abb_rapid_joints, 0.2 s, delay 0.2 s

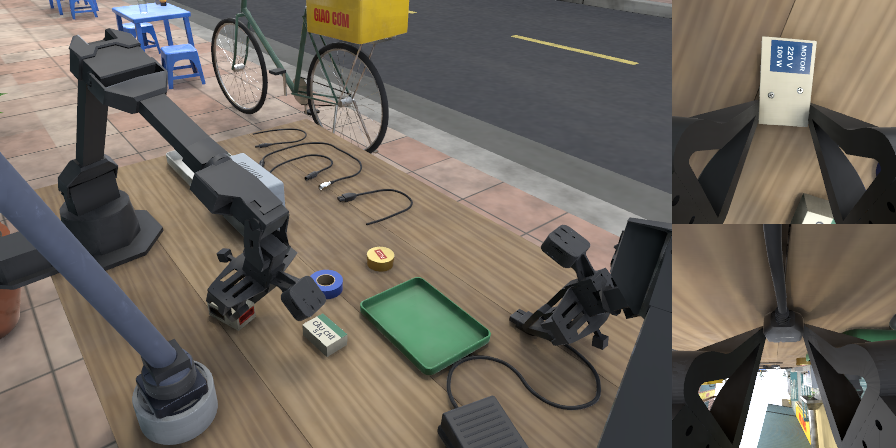R joints 16 32 94 53 55 -110, 490 -204 20, -2 68 -73, -100 -5 -2, 33. L joints 76 29 90 1 82 2, 153 94 26, -10 33 -94, 96 30 0, 40. Camera -115 -482 577, 52 66 -54, 78 -63 -1
T_ROB_R: MoveAbsJ [16.4,32.5,94.2,53.5,54.6,-110.2], vmax, fine, tool0;
T_ROB_R: g_MoveTo 32.8;
T_ROB_L: MoveAbsJ [75.6,28.7,90.3,1.0,81.5,2.4], vmax, fine, tool0;
T_ROB_L: g_MoveTo 39.5;

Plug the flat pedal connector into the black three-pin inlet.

T_ROB_R: MoveAbsJ [19.9,23.5,93.3,48.6,60.6,-100.8], vmax, fine, tool0;
T_ROB_R: g_MoveTo 28.6;
T_ROB_L: MoveAbsJ [71.9,24.7,93.2,5.7,80.9,16.9], vmax, fine, tool0;
T_ROB_L: g_MoveTo 35.1;
